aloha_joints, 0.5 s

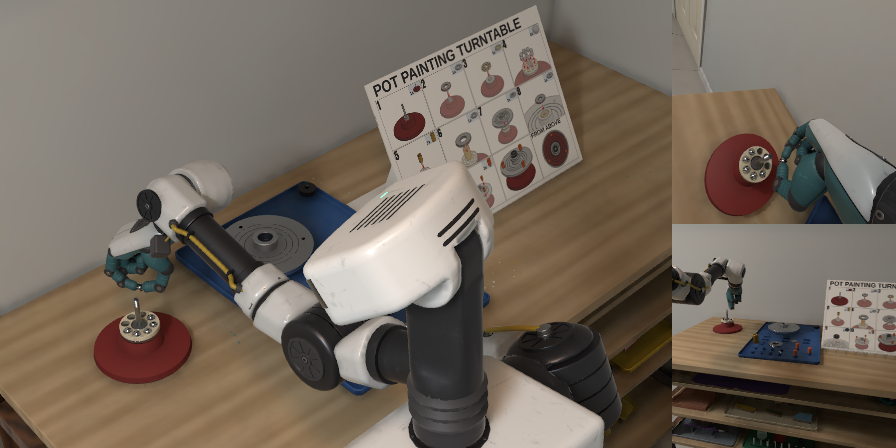R joints 68 -5 46 14 -74 -27, 736 -127 839, 0 0 -100, 86 52 0, 1, tips 18 35 106, 19 57 108, 6 45 66, -10 42 58, -22 41 53. Torso joints 245. Base. Camera -365 501 1930, 58 -54 -62, -68 -73 0
[1.185, -0.086, 0.800, 0.247, -1.286, -0.479, 0.01, 0.018, 0.035, 0.106, 0.019, 0.057, 0.108, 0.006, 0.045, 0.066, -0.010, 0.042, 0.058, -0.022, 0.041, 0.053, 0.245, 0.000, 0.000, 0.000]

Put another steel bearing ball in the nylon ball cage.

[1.245, -0.070, 0.532, 0.329, -1.104, -0.622, 0.00, 0.018, 0.038, 0.104, 0.019, 0.054, 0.106, 0.006, 0.045, 0.066, -0.010, 0.042, 0.058, -0.021, 0.041, 0.053, 0.245, 0.000, 0.000, 0.000]
